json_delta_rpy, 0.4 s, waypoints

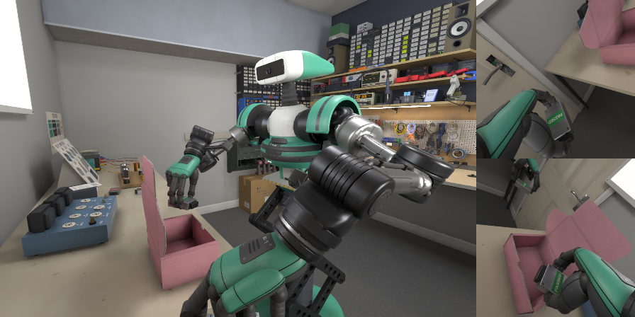R 503 35 138, 12 1 -99, 80 60 11, 42, tips 15 17 124, 24 75 126, 6 75 125, -10 43 56, -22 42 51. L 588 455 118, 3 -2 -100, -86 51 -4, 72, tips 15 -5 124, 24 -92 125, 6 -92 125, -10 -42 56, -22 -42 51. Base. Camera 718 654 371, -54 -83 -17, -84 55 -1

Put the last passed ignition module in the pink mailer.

{"right": {"position": {"x": 0.6, "y": 0.3, "z": -0.1}, "grip": 0.28, "thumb": {"thumb_x": 4.0, "thumb_y": 30.0, "thumb_z": -8.0}, "index": {"index_x": -1.8, "index_y": -15.1, "index_z": -3.1}, "middle": {"middle_x": 0.0, "middle_y": -15.3, "middle_z": -4.4}, "ring": {"ring_x": -0.3, "ring_y": -0.5, "ring_z": -0.2}, "little": {"little_x": 0.5, "little_y": -0.4, "little_z": 0.3}}, "left": {"position": {"x": 0.5, "y": 0.3, "z": -0.3}, "rotation": {"roll": 0.0, "pitch": 0.1, "yaw": 0.0}, "grip": 0.60, "thumb": {"thumb_x": 1.3, "thumb_y": -31.0, "thumb_z": -4.0}, "index": {"index_x": -0.8, "index_y": 14.9, "index_z": 0.0}, "middle": {"middle_x": -0.5, "middle_y": 16.2, "middle_z": -1.8}, "ring": {"ring_x": -0.1, "ring_y": -0.2, "ring_z": -0.1}, "little": {"little_x": 0.3, "little_y": 0.0, "little_z": -0.1}}, "base": {"forward": -1.5, "left": -13.0, "turn_left": 4.8}}
